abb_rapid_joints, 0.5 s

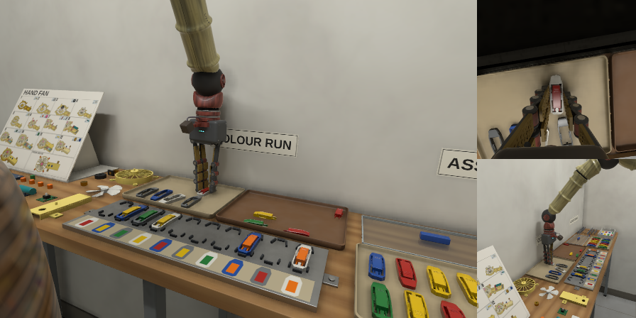R joints -8 46 25 69 -1 39 16, 709 98 28, 0 -1 -100, -12 -99 1, 23. Torso joints 288. Base. Camera 85 -257 267, 90 38 -22, 40 -92 4
MoveAbsJ [-8.3,46.5,25.1,69.3,-0.6,39.0,15.6], vmax, fine, tool0;
g_MoveTo 22.7;
Set_torso [288.2];
Set_base [0.0,0.0,0.0];

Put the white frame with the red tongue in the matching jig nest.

MoveAbsJ [-8.4,45.0,25.0,70.2,-0.6,39.7,15.7], vmax, fine, tool0;
g_MoveTo 12.9;
